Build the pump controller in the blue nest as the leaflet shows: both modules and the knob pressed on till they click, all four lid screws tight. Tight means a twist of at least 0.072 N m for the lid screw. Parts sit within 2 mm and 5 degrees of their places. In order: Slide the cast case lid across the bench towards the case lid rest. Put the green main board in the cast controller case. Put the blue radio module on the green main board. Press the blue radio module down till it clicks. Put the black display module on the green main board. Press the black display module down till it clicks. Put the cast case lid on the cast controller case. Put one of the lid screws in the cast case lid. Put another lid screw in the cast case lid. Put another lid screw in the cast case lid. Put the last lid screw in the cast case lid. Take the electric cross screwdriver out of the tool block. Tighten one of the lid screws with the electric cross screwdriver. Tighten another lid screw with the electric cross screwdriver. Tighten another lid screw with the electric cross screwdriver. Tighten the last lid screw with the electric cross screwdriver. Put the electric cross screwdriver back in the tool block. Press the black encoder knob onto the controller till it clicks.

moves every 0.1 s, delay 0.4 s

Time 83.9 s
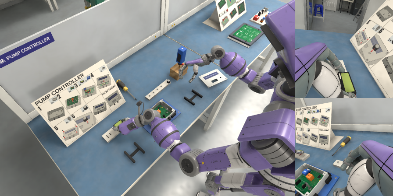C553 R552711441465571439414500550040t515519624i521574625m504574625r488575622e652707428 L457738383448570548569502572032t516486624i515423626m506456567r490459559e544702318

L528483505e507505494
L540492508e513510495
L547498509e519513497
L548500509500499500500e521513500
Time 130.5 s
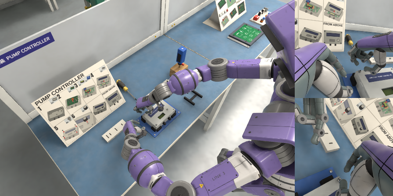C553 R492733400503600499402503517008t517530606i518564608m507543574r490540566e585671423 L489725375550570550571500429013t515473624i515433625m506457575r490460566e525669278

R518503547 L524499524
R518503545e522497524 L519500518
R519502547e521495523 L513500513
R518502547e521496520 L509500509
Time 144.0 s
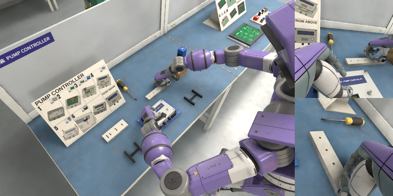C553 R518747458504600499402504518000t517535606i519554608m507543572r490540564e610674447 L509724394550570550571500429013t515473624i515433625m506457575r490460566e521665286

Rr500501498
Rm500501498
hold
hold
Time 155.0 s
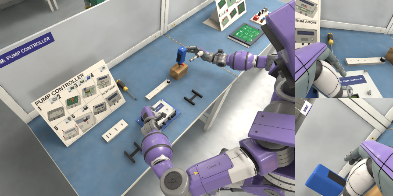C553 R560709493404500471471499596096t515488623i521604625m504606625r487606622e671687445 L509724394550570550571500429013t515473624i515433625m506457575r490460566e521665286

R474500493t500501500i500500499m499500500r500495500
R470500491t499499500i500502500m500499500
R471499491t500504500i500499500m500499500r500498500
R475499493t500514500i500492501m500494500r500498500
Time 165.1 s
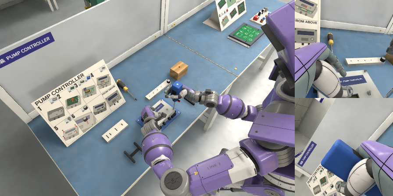C553 R522697402407501462462498593005t517532622i521558623m504547622r488551619e645718382 L509724394550570550571500429013t515473624i515433625m506457575r490460566e521665286

hold
hold
Rt498512497r500499500
hold
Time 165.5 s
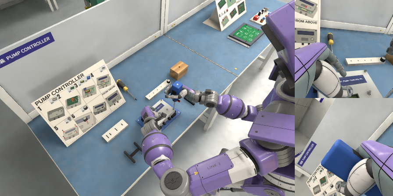C553 R522697402407501462462497593005t517532622i521558623m504547622r488551619e645718382 L509724394550570550571500429013t515473624i515433625m506457575r490460566e521665286

hold
hold
hold
R500504500
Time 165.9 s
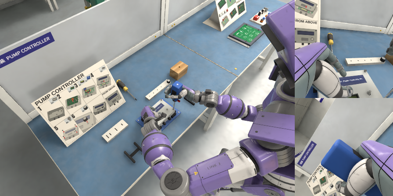C553 R522697402407501462462498593005t516532622i521558623m504547622r488551620e645718382 L509724394550570550571500429013t515473624i515433625m506457575r490460566e521665286

hold
hold
hold
R500505501
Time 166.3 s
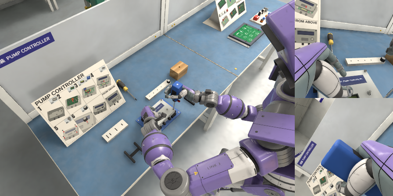C553 R522697402407501462462498593005t516532622i521558623m504547622r488551620e646718382 L509724394550570550571500429013t515473624i515433625m506457575r490460566e521665286

hold
hold
hold
hold
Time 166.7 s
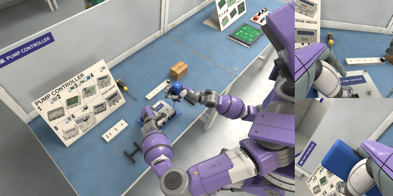C553 R522697402407501462462498593005t516532622i521558623m504547622r488551620e646718382 L509724394550570550571500429013t515473624i515433625m506457575r490460566e521665286

hold
hold
hold
hold
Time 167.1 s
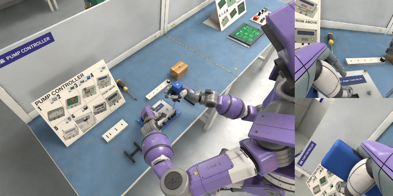C553 R522697402407501462462498593005t516532622i521558623m504547622r488551620e646718382 L509724394550570550571500429013t515473624i515433625m506457575r490460566e521665286

hold
hold
R500505500
hold
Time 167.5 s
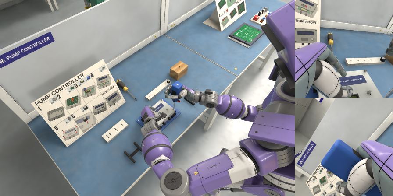C553 R522697402407501462462498593005t516532622i521558623m504547622r488551620e646718382 L509724394550570550571500429013t515473624i515433625m506457575r490460566e521665286

hold
hold
hold
Rt498512497r500498499
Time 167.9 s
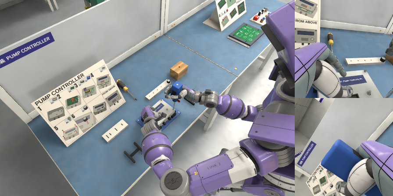C553 R522697402407501462462498593005t516532622i521558623m504547622r488551620e646718382 L509724394550570550571500429013t515473624i515433625m506457575r490460566e521665286

hold
hold
hold
hold
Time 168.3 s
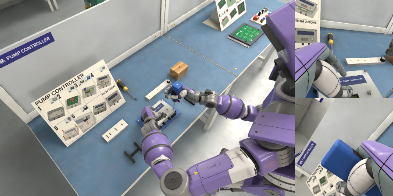C553 R522697402407501462462498593005t516532622i521558623m504547622r488551620e646718382 L509724394550570550571500429013t515473624i515433625m506457575r490460566e521665286

hold
hold
R500505500
hold
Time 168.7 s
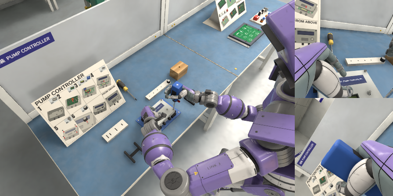C553 R522697402407501462462498593006t516532622i521558623m504547622r488551619e646718382 L509724394550570550571500429013t515473624i515433625m506457575r490460566e521665286

hold
hold
hold
hold
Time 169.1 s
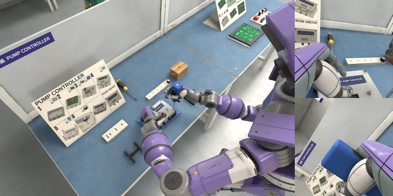C553 R522697402407501462462498593006t516532622i521558623m504547622r488551619e646718382 L509724394550570550571500429013t515473624i515433625m506457575r490460566e521665286

R500505501499501500500
hold
hold
hold
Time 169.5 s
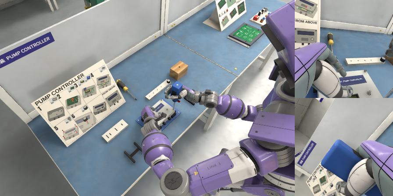C553 R522697402408501462462498592006t516532622i521558623m504547622r488551619e646718382 L509724394550570550571500429013t515473624i515433625m506457575r490460566e521665286

R500505501
hold
Rt499511498i500495499m500498499r500499500
hold
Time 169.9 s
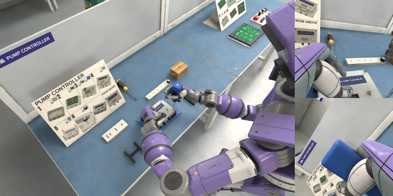C553 R522698402408501461461498592005t515533621i521558623m504547622r488551619e646718383 L509724394550570550571500429013t515473624i515433625m506457575r490460566e521665286

hold
R500504501499500500500
R501504500499498500500
R501503499499497501500
R500502499500496501500
R500501499500495500500
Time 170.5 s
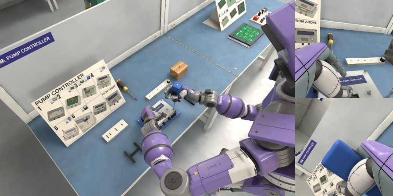C553 R522698402408501460460498592005t515532622i521559623m504546621r488551620e646718385 L509724394550570550571500429013t515473624i515433625m506457575r490460566e521665286

R501501499499494500500
R501500499499495501500
R501500499500496500500
hold
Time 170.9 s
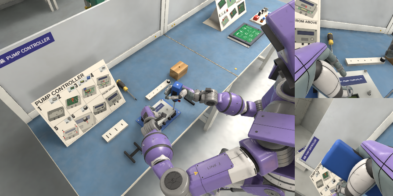C553 R522698401411501454454498589005t515532622i521558623m504546621r488551620e647718392 L509724394550570550571500429013t515473624i515433625m506457575r490460566e521665286

hold
R500498500t501512497i500496499
R500496500
R500494500500499501500
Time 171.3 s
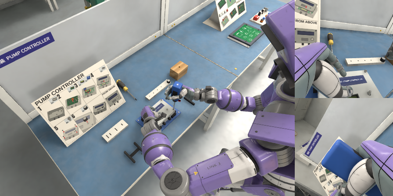C553 R523697401414501449449499586005t514532622i521558623m504546621r488551620e648717398 L509724394550570550571500429013t515473624i515433625m506457575r490460566e521665286

R500493500
R500494500
R500495499
hold
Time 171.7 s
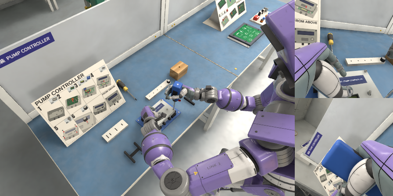C553 R523696401414500448448499586005t514532622i521558623m504546621r488551620e648717399 L509724394550570550571500429013t515473624i515433625m506457575r490460566e521665286

R500498500t502511498m501499499
hold
hold
R500494500e498500503
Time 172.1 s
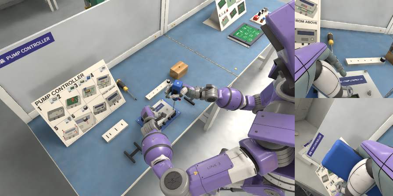C553 R523694401415500448448498585005t515532622i521558623m504546621r488551620e647717399 L509724394550570550571500429013t515473624i515433625m506457575r490460566e521665286

R498489502501501499500e495500504
R490490510501503500500e487499504
R482494519501505500500
R476498526501506500500
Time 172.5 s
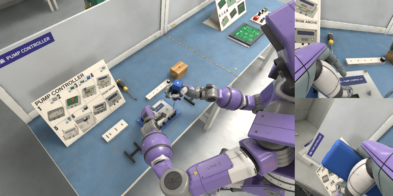C553 R523693401415500448448498585005t515531622i521558623m505545620r488551620e647717400 L509724394550570550571500429013t515473624i515433625m506457575r490460566e521665286

R472499529501507500500
R475500526501507500500
R480501522501506500500
R487505514
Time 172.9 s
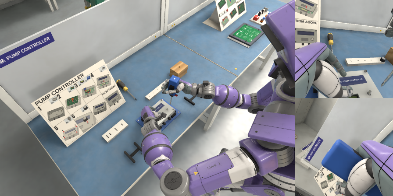C553 R515690408411500454454497589005t515531622i521558623m505545620r488551620e639716401 L509724394550570550571500429013t515473624i515433625m506457575r490460566e521665286

R494507506500502500500
R498506502
hold
hold
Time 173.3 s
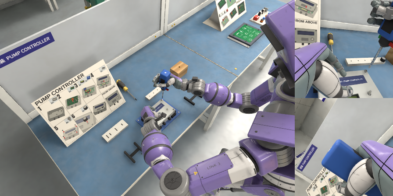C553 R506691418408500460460496592005t515531622i521558623m505545620r488551620e630715400 L509724394550570550571500429013t515473624i515433625m506457575r490460566e521665286

R500501501500502498500
R500503502500504498500
R499504502500505498500
R499504502500505498500e496500489
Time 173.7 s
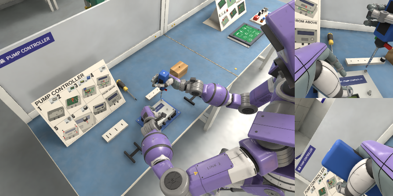C553 R506693418408499461461496592005t515531622i521558623m505545620r488551620e629715399 L509724394550570550571500429013t515473624i515433625m506457575r490460566e521665286

R500503502e499500496
R500503500500501499500
R500503500e501500502
R500502500e502500505
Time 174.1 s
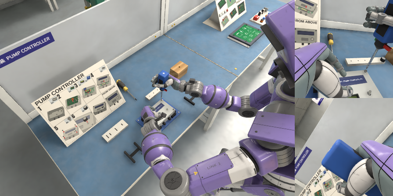C553 R505695420405501467467497594005t515531622i521558623m505545620r488551620e628715394 L509724394550570550571500429013t515473624i515433625m506457575r490460566e521665286

R500502500t502512497r500499500e502500505
R500503500e501500504
R500503500500500499500e501500502
R500504500e501500501
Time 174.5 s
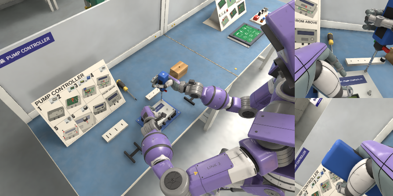C553 R505696420405502468468497595005t515531622i521558623m505545620r488551620e628715394 L509724394550570550571500429013t515473624i515433625m506457575r490460566e521665286

Re501501500
hold
hold
hold
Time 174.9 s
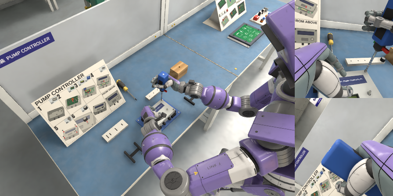C553 R505697420405502468468497595004t517532622i521558623m505545620r488552620e629715395 L509724394550570550571500429013t515473624i515433625m506457575r490460566e521665286

hold
Rt499511498m500499499r500498499
hold
hold
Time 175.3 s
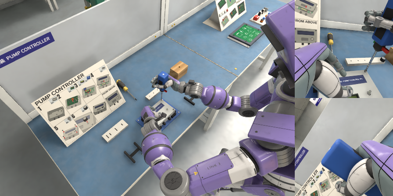C553 R505697420405503468468497595004t517532622i521558623m505545620r488552620e629716395 L509725394550570550571500429013t515473624i515433625m506457575r490460566e520665286

hold
L496500496
R500504500 L492500492
L487500487
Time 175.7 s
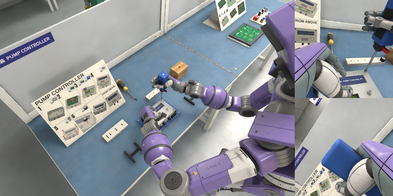C553 R505697420405503468468497595005t516531622i521558623m505544620r488551620e629716395 L509724394550570550571500429013t515473624i515433625m506457575r490460566e520665286

L482500483
L476500478
L473501474
L471501471
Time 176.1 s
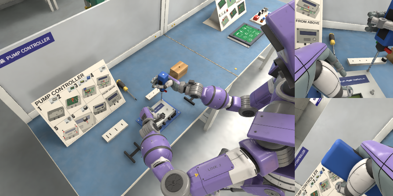C553 R505697420405502468468497595005t516531622i521558623m505544620r488551620e628716395 L506724391550570550571500429013t515473624i515433625m506457575r490460566e522666284

L472500473
L476500477e501498497
R500504501 L480500481
Rm500501500 L486499487
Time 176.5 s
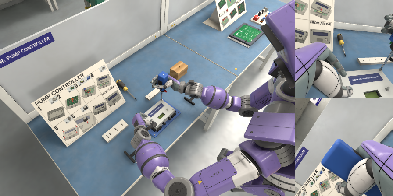C553 R505697420405503468468497595005t516531622i521558623m505544620r488551620e628716395 L494725380550570550571500429013t515473624i515433625m506457575r490460566e525669279

L492501492499500500500
R501505500 L495500496
Rt499512497m499502503r500499500
hold
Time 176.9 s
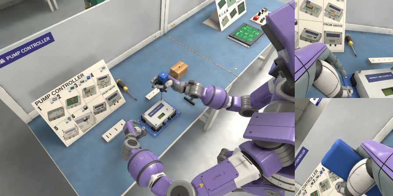C553 R505697420405503468468497595005t516531622i521558623m505544620r488551620e628715395 L486724372550570550570500429013t515473624i515433625m506457575r490460566e525668278

hold
hold
Rm501499499
hold
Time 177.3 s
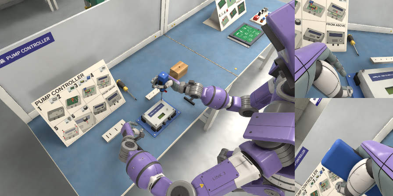C553 R505697420405503468468497595006t516532622i521558623m504547622r487551620e629715395 L485724370550571550571500429013t515473624i515433625m506457575r490460566e525668278

hold
hold
hold
Rm500499499
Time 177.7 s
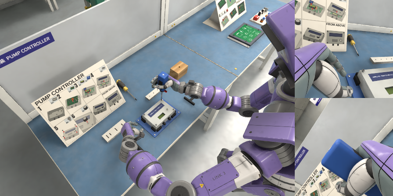C553 R505697420405503468468497595006t516532622i521558623m505547622r487551620e629715395 L485724371550571550571500429013t515473624i515433625m506457575r490460566e525668278

R500505501
hold
hold
hold
